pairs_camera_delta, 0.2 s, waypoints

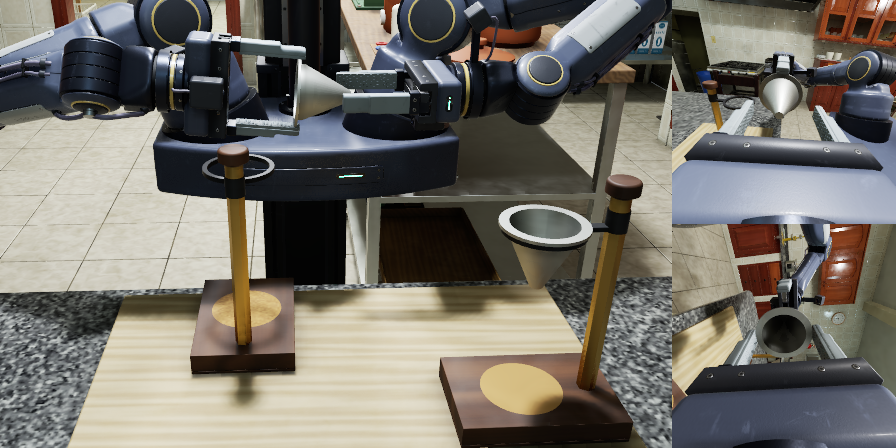R -51 -153 842, 99 6 11, 10 -90 -42, 79. L 16 -156 853, -100 3 -7, -8 -44 90, 86. Base. Camera 1271, 1 -90 -43

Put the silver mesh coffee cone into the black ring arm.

R: position x=-13 y=+2 z=-18 rotation rx=-1.5 ry=-6.5 rz=+13.5 grip=-6 | L: position x=+39 y=-1 z=+3 rotation rx=-0.1 ry=+0.0 rz=+0.1 | base forward=+0 left=+0 turn_left=+0.0
